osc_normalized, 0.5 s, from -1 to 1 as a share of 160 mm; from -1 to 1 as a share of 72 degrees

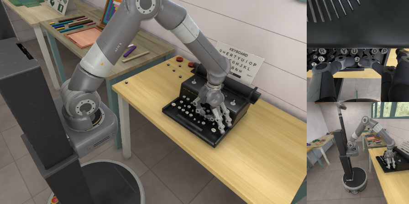R 547 -257 72, 0 -5 -100, 4 -100 5, 10, tips 0 -20 157, 30 111 167, 0 13 160, -30 111 168. Base. Camera -136 -575 784, 52 53 -67, 74 -67 5

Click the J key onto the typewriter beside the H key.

[0.001, 0.000, 0.017, 0.000, 0.000, 0.000, 0.81, 0.000, -0.024, 0.006, 0.000, 0.008, -0.008, 0.000, 0.035, 0.009, 0.000, 0.007, -0.007, 0.000, 0.000, 0.000]
